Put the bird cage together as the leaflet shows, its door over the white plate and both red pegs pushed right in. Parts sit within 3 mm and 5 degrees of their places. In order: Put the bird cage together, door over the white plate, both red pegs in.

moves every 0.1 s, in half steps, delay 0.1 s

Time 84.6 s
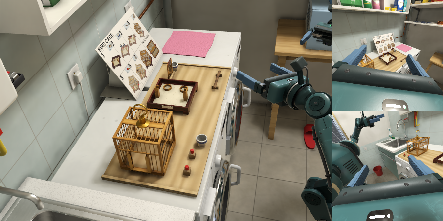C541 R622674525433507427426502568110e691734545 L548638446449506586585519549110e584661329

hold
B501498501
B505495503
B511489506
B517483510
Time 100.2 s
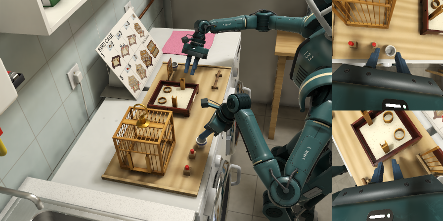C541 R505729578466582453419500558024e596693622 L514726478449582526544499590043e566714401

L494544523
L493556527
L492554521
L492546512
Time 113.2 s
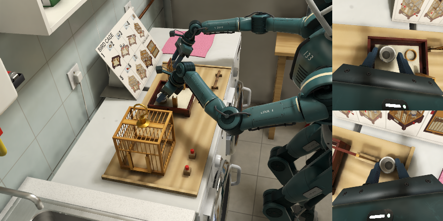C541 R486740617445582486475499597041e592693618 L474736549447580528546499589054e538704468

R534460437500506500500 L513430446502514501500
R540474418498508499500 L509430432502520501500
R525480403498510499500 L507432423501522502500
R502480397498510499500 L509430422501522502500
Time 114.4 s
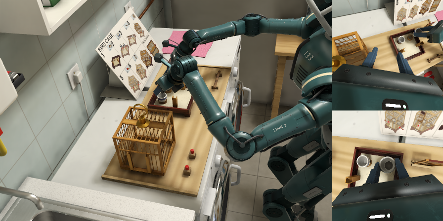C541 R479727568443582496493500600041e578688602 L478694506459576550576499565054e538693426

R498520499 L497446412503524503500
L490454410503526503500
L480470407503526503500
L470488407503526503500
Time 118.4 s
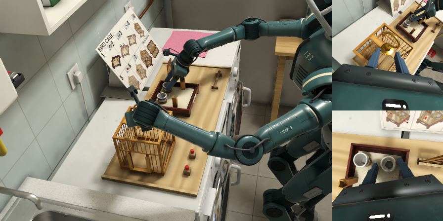C541 R480733566443582499493497600054e578690602 L462697468482571568597500525040e539688420

R556458514518476495500 L496530528
R562472517521472493500 L494524523
R564476518522470494500 L495520519
R564478518522470494500 L497514512
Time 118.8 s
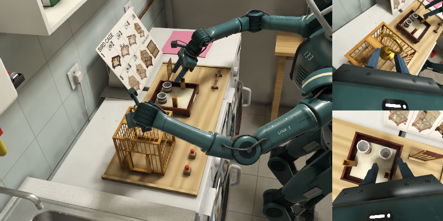C541 R491724568445584500478486596054e583685611 L461703474483572568597499525040e539690422

R564480516522470494500 L498506506
R564488516522470494500
R564492518522470494500
R564496518523472492500 L500500500
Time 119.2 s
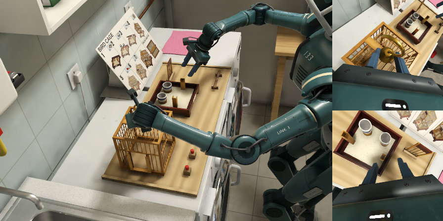C541 R504720572448585502457472586054e590682619 L461705476483572568597499525040e539691423

R564502516523472492500
R564508516522470494500
R562512517521470493500
R561516519522470494500
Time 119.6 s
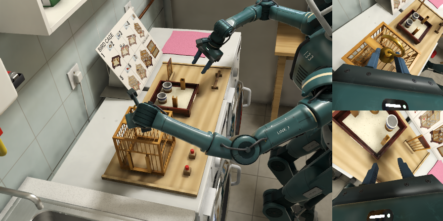C541 R518720575451587506439461570054e598679625 L460705476483572568597499525040e539691423

R562522517522472494500
R562526517522472494500
R562526517521472493500
R558532516521472493500
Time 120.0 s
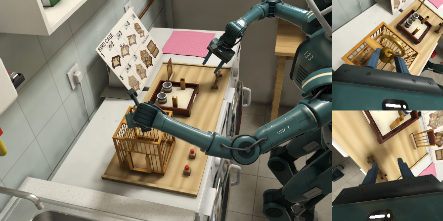C541 R531724578453588510425454548054e606679630 L461705476483572568597499525040e539691423

R550538516520472495500
R534542513516478496500
R512538508511488497500
R499528504505494497500
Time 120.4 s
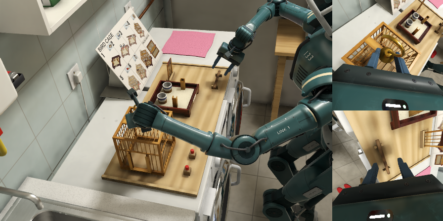C541 R541731581454588513416452527054e613681633 L461705476483572568597499525040e539691423

hold
hold
hold
R497508503500502500470
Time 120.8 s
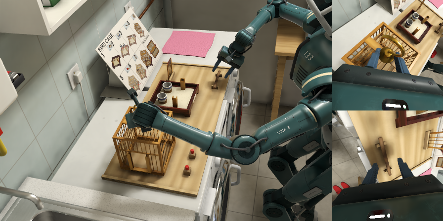C541 R541735582455588514415453523054e613682633 L461705476483572568597499525040e539691423

R493516509
R491528510
R489532511e500504500
R490534507
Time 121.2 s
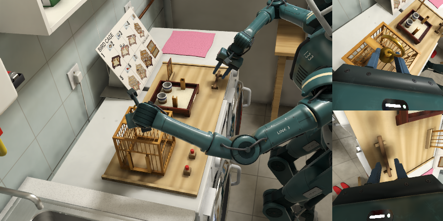C541 R539739584455588514415453524032e613683633 L461705476483572568597499525040e539691423

R491530504
R494528500
R496522501
hold
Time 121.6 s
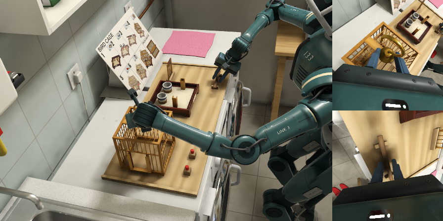C541 R538745584455588514415453524024e612685633 L460705476483572568597499525040e539691423

R499504502
R500500500
hold
R500500500500500500483
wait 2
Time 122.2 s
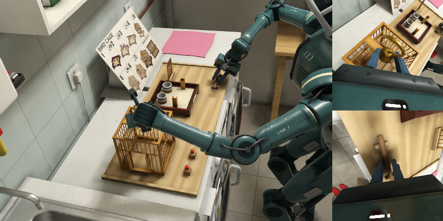C541 R537746585455588514415453524024e612686632 L460705476483572568597499525040e539691423

hold
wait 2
R500498500500500500495
R500486500
R497470497
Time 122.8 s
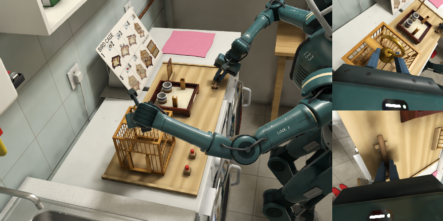C541 R537746585455588514415453524010e612686632 L460705476483572568597499525040e539691423

R486454490
R470444479
R448448465501502498500
R427456449499502496500
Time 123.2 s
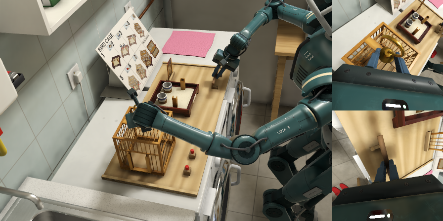C541 R535738583455588514415453524010e609683631 L461705476483572568597499525040e539691423

R415462439
R413464439499500498500
R415464439499500498500
R415464439
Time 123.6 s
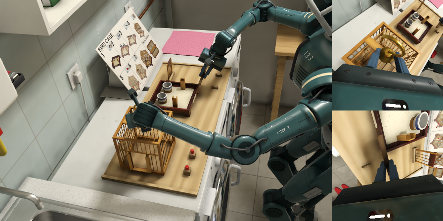C541 R520730573457589514414455525010e592680620 L460705476483572568597499525040e539691423

R415462439499500498500
R417464442
R425482448498500499500
R436502455500500500500
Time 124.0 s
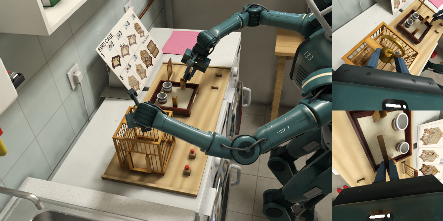C541 R500722559460591513413458526010e577676603 L460705476483572568597499525040e539691423

R459520474500500500500
R484528491
R498522501
hold
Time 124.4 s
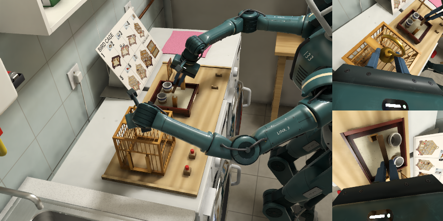C541 R491724553461591513413459526010e572677593 L460705476483572568597499525040e539691423

hold
hold
R502506501
R504512499498498499500
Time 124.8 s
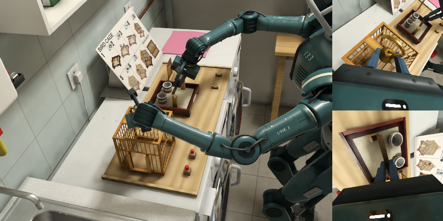C541 R491725553460591513413458526010e572678593 L460705476483572568597499525040e539691423

R505518497
R505518497
R502516499
R500516500
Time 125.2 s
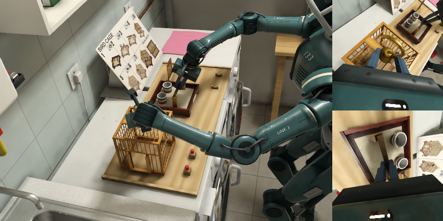C541 R492729553460591512413459526010e572679594 L460705476483572568597499525040e539691423

R500516500
R500514500
R500508500
hold
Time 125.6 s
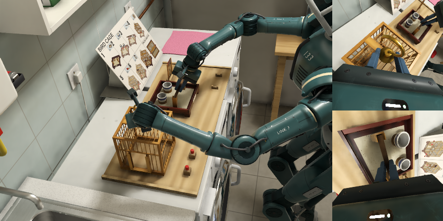C541 R492732553460591512413459526010e572681594 L461705476483572568597499525040e539691423

hold
R500502500500500500513 L500500500500500500472
hold
R500502500
hold
